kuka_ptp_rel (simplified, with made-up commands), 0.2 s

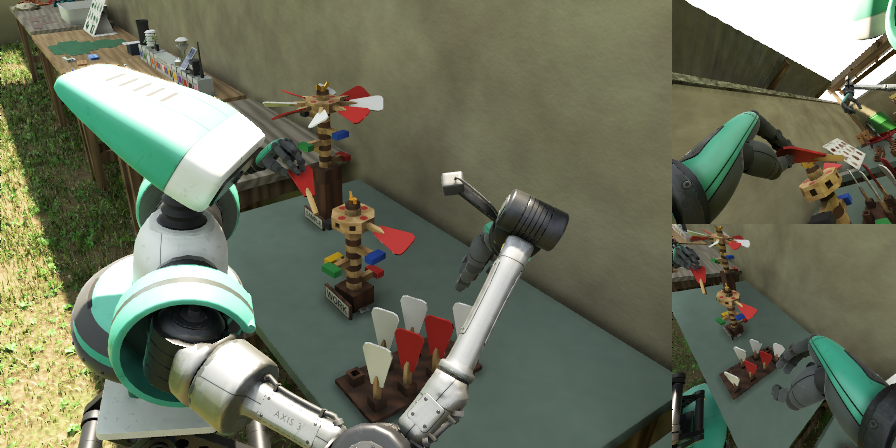R joints 81 48 -32 94 -74 98 -173, 471 -172 1135, -32 27 -91, 65 76 0, 24, tips 15 27 124, 24 66 125, 7 66 125, -9 40 66, -21 39 59. L joints -5 27 67 108 138 -90 -53, 304 433 1074, 59 -73 -35, -24 25 -94, 0, tips 15 -37 124, 24 -50 126, 6 -53 124, -10 -43 56, -22 -42 51. Torso joints 211. Base. Camera 141 -841 1629, 17 86 -48, 98 -21 -3

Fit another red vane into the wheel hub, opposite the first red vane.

R: PTP_REL {A1 -0.15, A2 0.04, A3 0.00, A4 0.06, A5 -0.02, A6 -0.07, A7 -0.04}
R: GRIP(24.3)
L: PTP_REL {A1 -2.42, A2 -4.72, A3 2.99, A4 -1.97, A5 -1.97, A6 4.85, A7 2.60}
